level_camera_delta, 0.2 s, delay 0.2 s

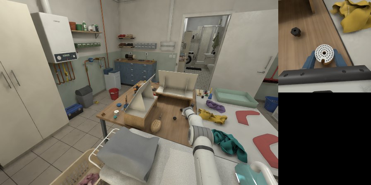R 490 686 846, 42 71 57, 81 0 -59, 48. Base. Camera 720, 0 44 90, 100 0 0

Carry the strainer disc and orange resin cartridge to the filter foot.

R500478495500503500489 B500500500
